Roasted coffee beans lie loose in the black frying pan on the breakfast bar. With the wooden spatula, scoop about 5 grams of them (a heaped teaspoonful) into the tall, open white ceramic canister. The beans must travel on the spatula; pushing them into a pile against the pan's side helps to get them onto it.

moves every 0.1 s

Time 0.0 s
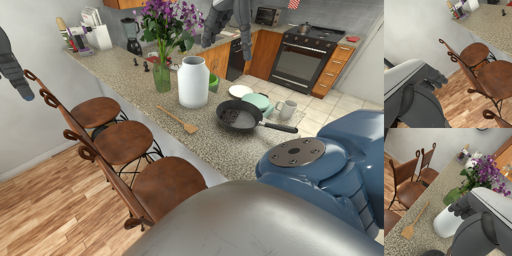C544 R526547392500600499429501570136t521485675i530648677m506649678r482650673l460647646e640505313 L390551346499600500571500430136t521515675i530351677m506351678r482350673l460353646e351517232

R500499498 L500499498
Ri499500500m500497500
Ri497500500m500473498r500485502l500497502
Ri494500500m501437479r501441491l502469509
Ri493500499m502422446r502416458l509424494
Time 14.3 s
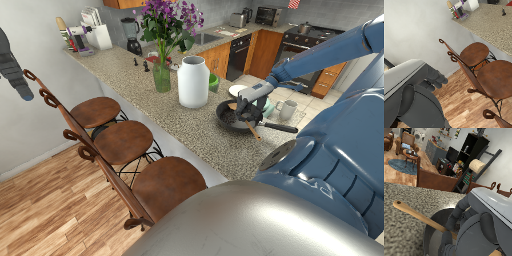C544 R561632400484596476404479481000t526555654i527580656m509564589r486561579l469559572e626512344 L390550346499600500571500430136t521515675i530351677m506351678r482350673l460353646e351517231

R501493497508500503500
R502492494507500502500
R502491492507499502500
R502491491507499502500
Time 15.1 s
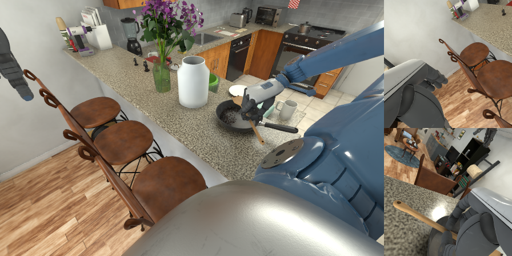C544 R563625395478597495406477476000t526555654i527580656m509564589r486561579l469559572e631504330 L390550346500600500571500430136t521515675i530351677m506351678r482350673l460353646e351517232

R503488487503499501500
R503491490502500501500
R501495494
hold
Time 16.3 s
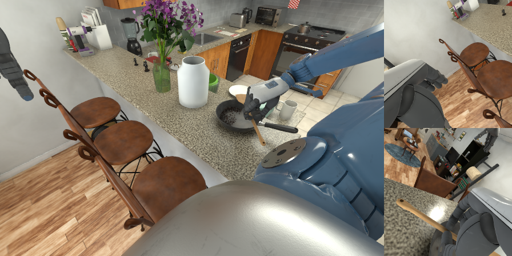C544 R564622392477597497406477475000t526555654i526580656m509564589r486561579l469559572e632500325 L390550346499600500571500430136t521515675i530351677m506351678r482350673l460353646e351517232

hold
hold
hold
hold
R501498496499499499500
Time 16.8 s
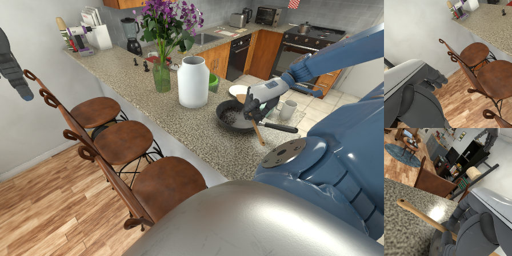C544 R564622392477597497406477475000t526555654i526580656m509564589r486561579l469559572e632500324 L390550346499600500571500430136t521515675i530351677m506351678r482350673l460353646e351517232

R503496494496498498500
R505494492492497498500
R507493490488496497500
R509492487484495496500
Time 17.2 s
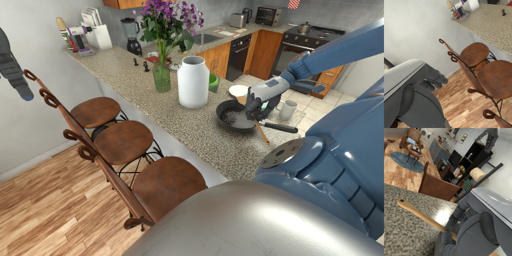C544 R567620389480597486406477474000t526555654i526580656m509564589r486561579l469559572e630499328 L390550346499600500571500430136t521515675i530351677m506351678r482350673l460353646e351517232

R511490486481494494500
R512489486479492493500
R512489488478491492500
R510490491477491491500
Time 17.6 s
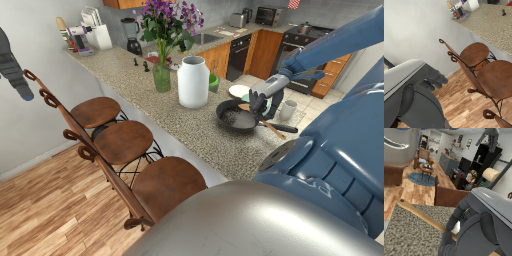C544 R572616382491591459407477471000t526555654i526580656m509564589r486561579l469559572e624500338 L390550346499600500571500430136t521515675i530351677m506351678r482350673l460353646e351517232

R509492493478492491500
R507495495479492491500
R506498497480492491500
R503502499482492491500
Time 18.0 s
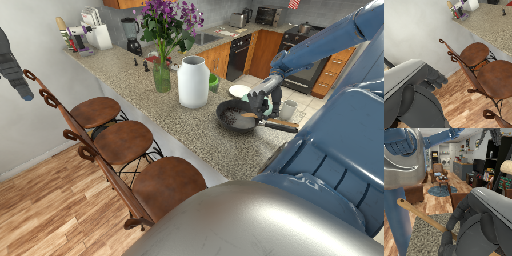C544 R576613379505577436408479467000t526555654i526580656m509564589r486561579l469559572e618508350 L390550346499600500571500430136t521515675i530351677m506351678r482350673l460353646e351517232

R501506501486494492500
R499512503492496495500
R498515503497498498500
R498513502
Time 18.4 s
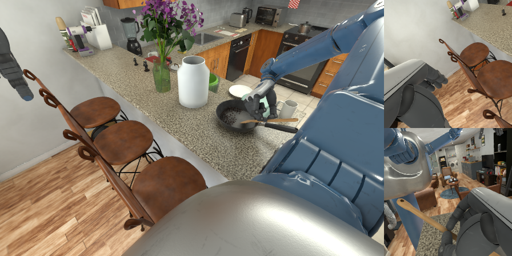C544 R577617380517564425409481464000t526555654i526580656m509564589r486561579l469559572e616519357 L390550346499600500571500430136t521515675i530351677m506351678r482350673l460353646e351517231

R498509501
hold
L500499498
R500499498
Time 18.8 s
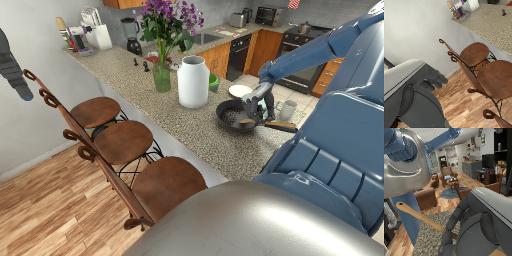C544 R576620381517564425409481464000t526555654i526580656m509564589r486561579l469559572e616521359 L390550346499600500571500430136t521515675i530351677m506351678r482350673l460353646e351517231

hold
hold
hold
R498499502
R496500506501501501500
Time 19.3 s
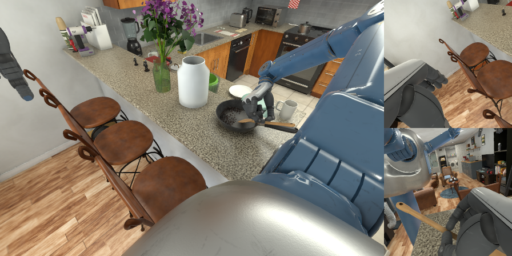C544 R576620382516564425409481464000t526555654i526580656m509564589r486561579l469559572e616522359 L390550346499600500571500430136t521515675i530351677m506351678r482350673l460353646e351517232

R491502512502502502500
R487504518503502503500
R483508521506504503500
R481511521508507504500
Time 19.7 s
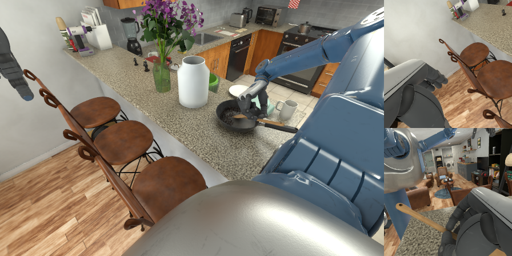C544 R569623391510569428408480467000t526555654i526580656m509564589r486561579l469559572e617528361 L390550346499600500571500430136t521515675i530351677m506351678r482350673l460353646e351517231

R480514518512509504500
R482516513515509505500
R484514509514509504500
R487511506512509504500
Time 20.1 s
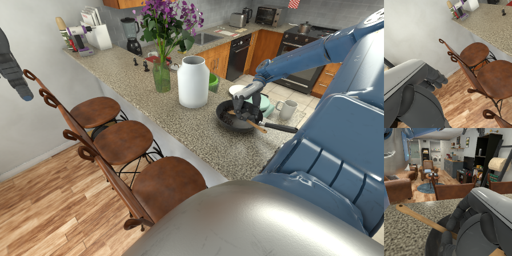C544 R561631397498580440405479475000t526555654i526580656m509564589r486561579l469559572e618528360 L390550346499600500571500430136t521515675i530351677m506351678r482350673l460353646e351517231

R492508503509506503500
R497505499508503502500
R500501498507501501500
R500497499507501502500
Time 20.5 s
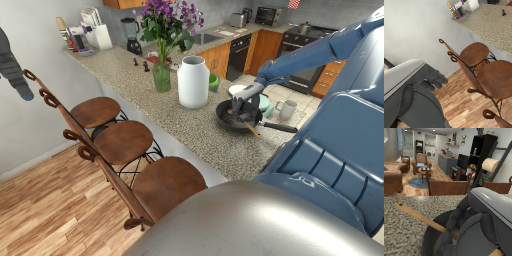C544 R560633398494586449405480477000t526555654i526580656m509564589r486561579l469559572e619524358 L390550346499600500571500430136t521515675i530351677m506351678r482350673l460353646e351517232

R499495500507500502500
R500495499507500502500
R500495499507500502500
R501495499508500502500
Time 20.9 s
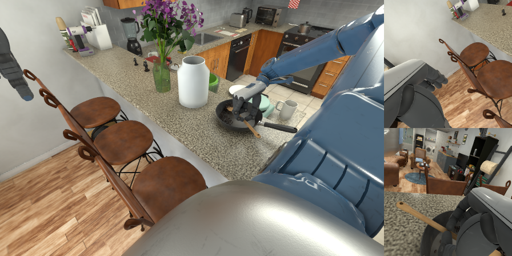C544 R560632400491590458405479475000t526555654i526580656m509564589r486561579l469559572e620519355 L390550346499600500571500430136t521515675i530351677m506351678r482350673l460353646e351517231

R501494497508499501500e505494492
R502492496508499502500e505492491
R504490493507499502500e504489490
R505490491507498502500
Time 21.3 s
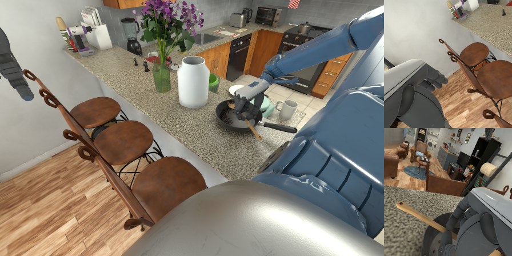C544 R561630399490594467406480472000t526555654i526580656m509564589r486561579l469559572e622513350 L390551346500600500571500430136t521515675i530351677m506351678r482350673l460353646e351517231

R504489489507498502500
R505488488507498502500
R506486486506497501500
R507486485505497501500
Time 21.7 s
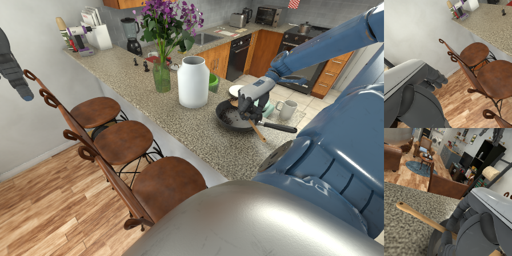C544 R563625395489597477408481466000t526555654i526580656m509564589r486561579l469559572e623506343 L390551346500600500571500430136t521515675i530351677m506351678r482350673l460353646e351517232

R505488487503498501500t500512493
R504491491502499501500
hold
hold
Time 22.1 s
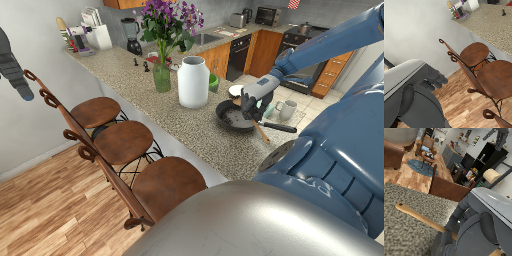C544 R564623393488597480409481464000t526555654i526580656m509564589r486561579l469559572e624502339 L390551346499600500571500430136t521515675i530351677m506351678r482350673l460353646e351517232

hold
hold
hold
R500498497
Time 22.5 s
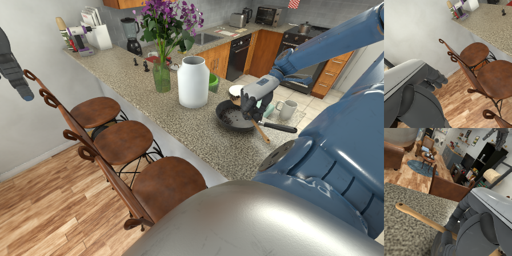C544 R564623392488597479409481464000t526555654i526580656m509564589r486561579l469559572e624502339 L390551346499600500571500430136t521515675i530351677m506351678r482350673l460353646e351517232

hold
hold
hold
hold
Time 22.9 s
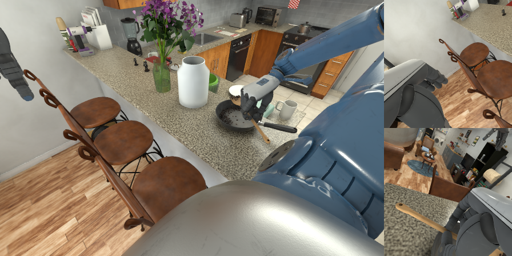C544 R564623392488597479409481464000t526555654i526580656m509564589r486561579l469559572e624502339 L390551346499600500571500430136t521515675i530351677m506351678r482350673l460353646e351517232

hold
hold
hold
hold
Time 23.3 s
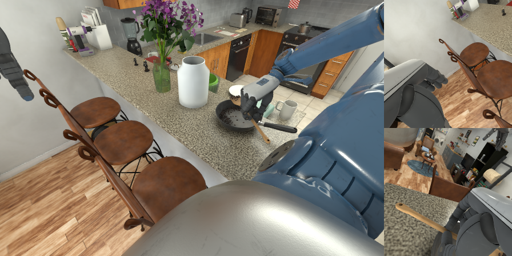C544 R564623392488597479409481464000t526555654i526580656m509564589r486561579l469559572e624502339 L390551346499600500571500430136t521515675i530351677m506351678r482350673l460353646e351517232

hold
hold
hold
hold
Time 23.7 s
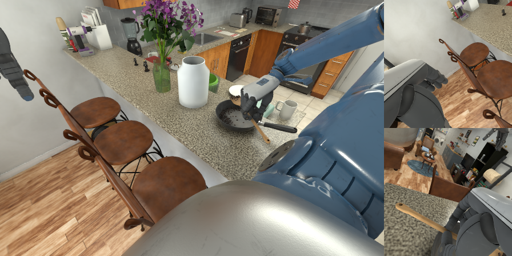C544 R564623392488597479409481464000t526555654i526580656m509564589r486561579l469559572e624502339 L390551346499600500571500430136t521515675i530351677m506351678r482350673l460353646e351517232

hold
R498497499
R496494499
R493491499500501500500
R491488500500502500500
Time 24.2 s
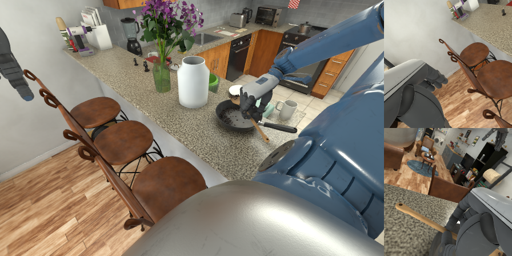C544 R563621393488597479409481464000t526555654i526580656m509564589r486561579l469559572e624501338 L390551346499600500571500430136t521515675i530351677m506351678r482350673l460353646e351517232

R487485501500503500500
R484481502500503500500
R480477503500504501500
R477473504500505501500
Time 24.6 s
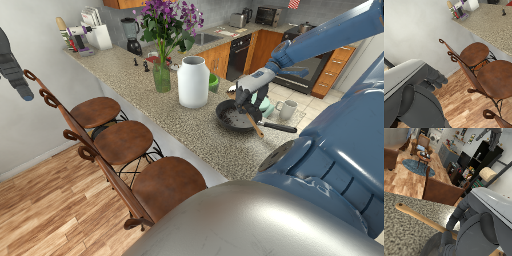C544 R556614394487597479407481468000t526555654i526580656m509564589r486561579l469559572e623498337 L390551346499600500571500430136t521515675i530351677m506351678r482350673l460353646e351517232

R473470505500506501500
R471467505500506501500
R469466506500506501500
R468466507500506501500
